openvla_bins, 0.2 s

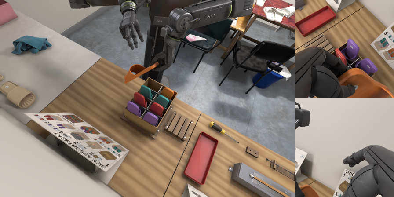R -38 -219 601, 33 83 45, -27 54 -80, 81, tips 13 -10 103, 20 85 106, 5 89 105, -8 34 55, -18 33 50. L 26 -141 663, -76 30 57, -50 -84 -22, 8, tips 13 -29 104, 20 -49 106, 5 -50 105, -8 -35 47, -18 -35 43. Base. Camera 1690, 11 -51 -86

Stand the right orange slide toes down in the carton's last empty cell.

130 121 115 128 128 128 255 128 128 128 128 128 128 128 128 128 128 128 128 128 128 128 130 124 134 115 149 143 0 128 128 128 128 128 128 128 128 128 128 128 128 128 128 128 128 128 128
